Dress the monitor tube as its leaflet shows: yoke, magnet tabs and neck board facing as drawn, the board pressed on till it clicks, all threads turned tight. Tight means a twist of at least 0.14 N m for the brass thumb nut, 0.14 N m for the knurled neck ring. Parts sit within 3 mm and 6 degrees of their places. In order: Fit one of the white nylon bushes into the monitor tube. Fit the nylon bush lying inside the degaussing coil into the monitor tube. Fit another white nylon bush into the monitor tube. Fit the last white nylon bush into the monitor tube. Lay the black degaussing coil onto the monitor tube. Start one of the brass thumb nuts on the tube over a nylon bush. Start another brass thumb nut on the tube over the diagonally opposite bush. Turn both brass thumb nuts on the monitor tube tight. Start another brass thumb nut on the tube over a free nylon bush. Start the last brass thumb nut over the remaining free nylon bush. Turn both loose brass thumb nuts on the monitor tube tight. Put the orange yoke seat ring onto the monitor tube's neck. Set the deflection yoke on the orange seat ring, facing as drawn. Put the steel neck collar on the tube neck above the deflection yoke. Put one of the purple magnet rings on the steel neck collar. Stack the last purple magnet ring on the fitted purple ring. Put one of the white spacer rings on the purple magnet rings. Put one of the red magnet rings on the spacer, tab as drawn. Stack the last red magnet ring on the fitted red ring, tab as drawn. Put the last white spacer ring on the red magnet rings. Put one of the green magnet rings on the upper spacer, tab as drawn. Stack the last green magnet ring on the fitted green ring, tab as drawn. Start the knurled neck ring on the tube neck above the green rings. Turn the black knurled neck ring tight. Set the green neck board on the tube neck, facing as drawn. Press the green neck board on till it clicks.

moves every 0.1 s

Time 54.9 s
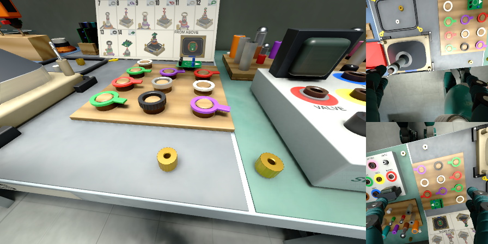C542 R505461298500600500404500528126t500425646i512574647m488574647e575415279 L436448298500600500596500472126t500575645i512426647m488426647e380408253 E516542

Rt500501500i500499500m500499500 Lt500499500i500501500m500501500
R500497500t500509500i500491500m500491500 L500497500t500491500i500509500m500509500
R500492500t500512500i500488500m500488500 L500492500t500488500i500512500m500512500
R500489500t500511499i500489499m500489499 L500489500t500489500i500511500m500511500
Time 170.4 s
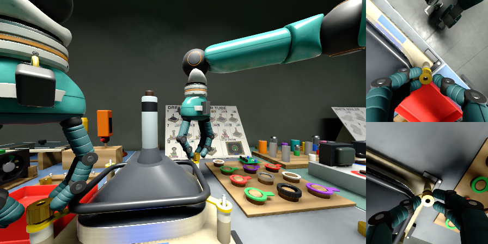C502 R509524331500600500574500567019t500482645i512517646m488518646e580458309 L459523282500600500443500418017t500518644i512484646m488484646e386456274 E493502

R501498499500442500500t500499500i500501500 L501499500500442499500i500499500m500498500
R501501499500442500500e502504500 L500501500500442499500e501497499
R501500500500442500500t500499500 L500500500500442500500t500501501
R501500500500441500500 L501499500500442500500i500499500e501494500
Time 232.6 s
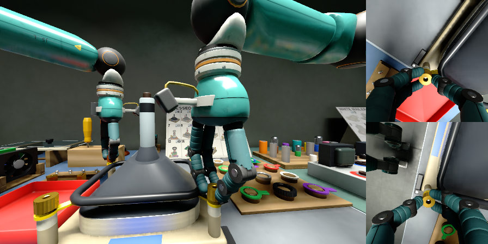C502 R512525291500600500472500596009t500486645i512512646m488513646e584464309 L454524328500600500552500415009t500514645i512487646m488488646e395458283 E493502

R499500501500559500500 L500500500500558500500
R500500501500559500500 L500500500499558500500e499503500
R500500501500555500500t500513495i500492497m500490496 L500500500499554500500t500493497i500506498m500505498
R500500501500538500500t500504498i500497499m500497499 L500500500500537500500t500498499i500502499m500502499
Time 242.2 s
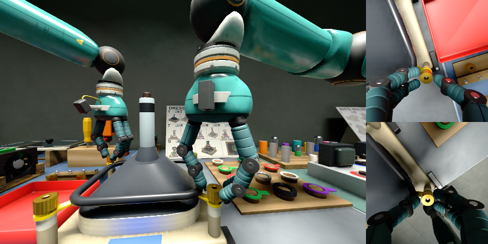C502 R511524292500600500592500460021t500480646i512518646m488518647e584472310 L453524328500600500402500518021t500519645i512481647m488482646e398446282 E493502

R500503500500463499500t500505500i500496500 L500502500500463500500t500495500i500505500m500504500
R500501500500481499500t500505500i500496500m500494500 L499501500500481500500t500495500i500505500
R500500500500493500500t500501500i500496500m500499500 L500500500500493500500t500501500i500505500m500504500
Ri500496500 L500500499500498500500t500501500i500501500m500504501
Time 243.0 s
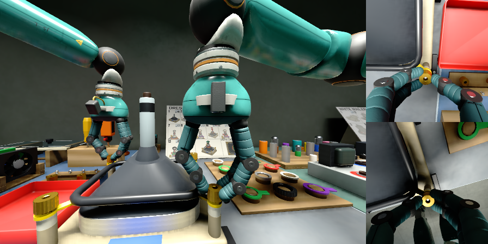C502 R511525292500600500598500478011t500485645i512512646m488513647e583473310 L453524328500600500400500498011t500515646i512486646m488486646e399445281 E493502

R500500500500546500500t500513495i500492497m500489496 L501500501500546500500t500488495i500509497m500508497
R501500501500556500500 L501500501500556500500t500487495i500509497m500509497e500505502
R501500501500558501500 L501500501500558500500
R501500500500558501500i500492497m500489496 L502500500500558500500t500486494i500510496m500510496
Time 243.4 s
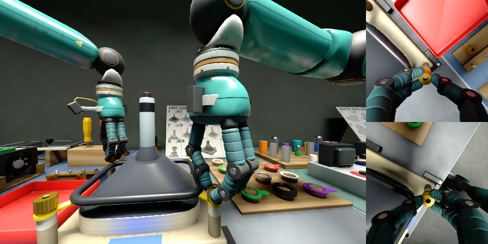C502 R511525292500600500550500413010t500486645i512512646m488513647e584472310 L453524329500600500431500572010t500514645i512487646m488487646e398448282 E493502

R501500500500558500500t500514494i500491496m500488495e502494500 L502500500499558500500t500485493i500511496m500511496
R501500500500558500500t500516493i500489496m500487495 L502500500499558500500t500484492i500511495m500511495e499505501
R501500500500558500500t500517492i500489495m500486494 L502500499500558500500
R501500500500558500500t500514494i500491496m500488495 L502500499500558500500
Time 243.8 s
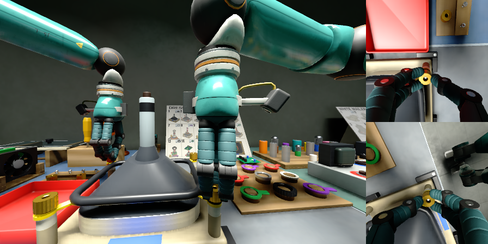C502 R512525292500600500466500406009t500486645i512512646m488512647e584470309 L453524329500600500510500599009t500514645i512488646m488487646e397451282 E493502

R501500500500559500500t500512495i500492497m500489496 L501500499500558500500
R501500499500559501500t500511495m500490496 L501500499500558500500e500503501
R500500499500558501500t500512495m500489496 L501500498500558501500
R500500499500558500500t500511495i500492497m500490496 L501500498500558501500
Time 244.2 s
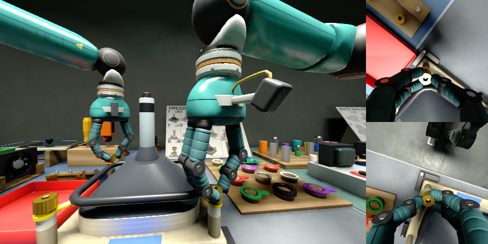C502 R512525292500600500406500466009t500486645i512512646m488513647e585469309 L454524329500600500583500556009t500514645i512488646m488487646e396453283 E493502

R500500499500558500500e500494500 L500500498499558500500
R500500499500558500500 L500500498499557500500
R500500500500558500500 L500500498500557500500e499503500
R500500500500559500500 L499500499500558500500
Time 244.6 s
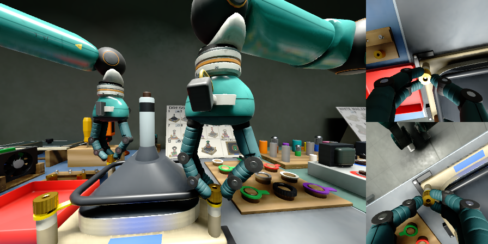C502 R512525291500600500413501550010t500486645i512512646m488512647e584467309 L454524328500600500596500474009t500514645i512487646m488487646e396455283 E493502

R500500500500559501500t500512495m500489496 L499500499499558500500
R499500500500558501500t500514494i500490496m500488495 L499500499499558501500
R499500500500558500500t500516493i500489496m500487495 L499500499500558500500e499503501
R499500500500558500500i500488495m500486494 L499500500500558500500
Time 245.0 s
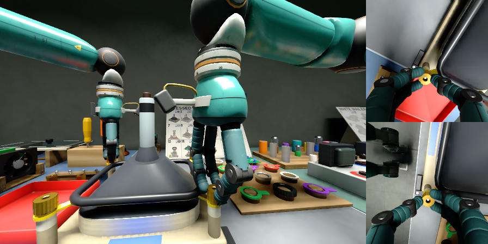C502 R512525291500600500483500598009t500486645i512512646m488512647e584466309 L454524328500600500542500409009t500513645i512487646m488487646e395458283 E493502

R499500500500558500500t500511495i500493497m500490496 L499500500500557500500
R500500501500559500500t500512495i500492497e501494500 L499500500500557500500e499501501
R500500501500555500500t500509497i500495498m500493497 L499500501500555500500t500488495i500508497m500509497
R500499500500538500500t500503499i500498499m500498499 L500500501500538500500t500496498i500503499m500503499
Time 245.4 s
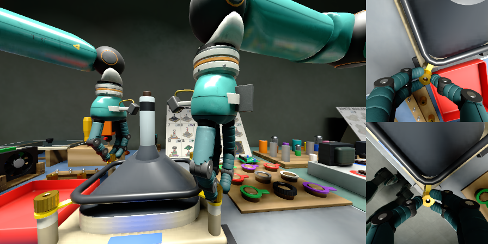C502 R511524291500600500560500580010t500485645i512512646m488512647e584463309 L453524328500600500463500407010t500514645i512487646m488487646e394458283 E493502

R500500500500519500500t500499500i500501500m500501500 L500500501500519500500t500501500i500499500m500499500
R500500500500507500500t500498500i500502500m500502500 L500500500500507500500t500502500i500498500m500498500
Rt500497500i500504500m500503500 Lt500502500i500497500m500496500
Rm500503500
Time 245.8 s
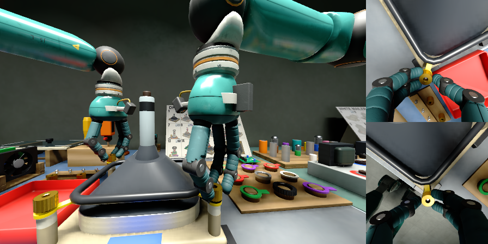C502 R511524291500600500568500573016t500482646i512515646m488515647e584463309 L453524328500600500454500411015t500517645i512485646m488484646e394459283 E493502

Rt500498500i500503500
R500500500500496500500m500503500 L500500500499496500500t500501500i500498500
R500498500500477500500 L500498500500476500500t500502500
R501497500500456500500i500501501 L501496500500455500500
